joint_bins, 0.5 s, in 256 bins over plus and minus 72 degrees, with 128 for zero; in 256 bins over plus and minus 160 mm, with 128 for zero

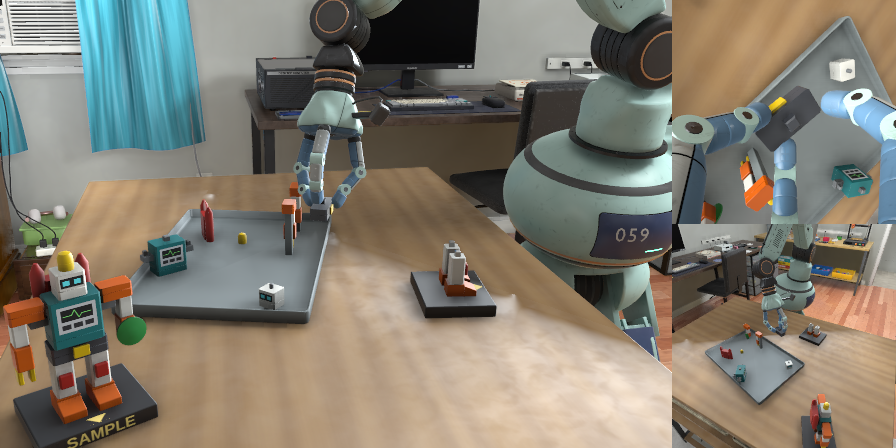R joints 83 37 100 47 40 -39, 131 -551 121, 37 -14 -92, 13 -97 20, 37, tips 0 -20 147, 34 20 147, -17 11 148. Torso joints 269. Base. Camera 1053 -667 423, -93 14 -35, 14 99 1

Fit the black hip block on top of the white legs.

113 113 156 144 120 106 39 128 128 128 128 128 128 128 128 128 128 128 128 128
